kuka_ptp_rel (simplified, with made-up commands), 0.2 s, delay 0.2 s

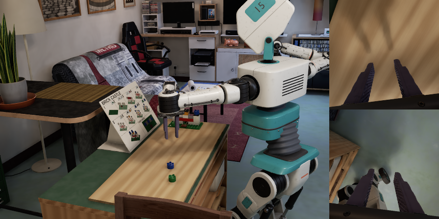R joints 136 92 -113 133 -75 108 -97, 280 -370 194, 0 0 -100, -63 -78 0, 44. L joints 87 72 -92 116 -94 86 20, 395 333 70, 1 0 -100, -41 -91 -1, 44. Torso joints 333. Base. Camera -897 1406 803, 74 -59 -33, -64 -77 -4

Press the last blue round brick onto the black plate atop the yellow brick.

L: PTP_REL {A1 -1.49, A2 10.69, A3 0.18, A4 3.46, A5 0.02, A6 -1.38, A7 -0.61}
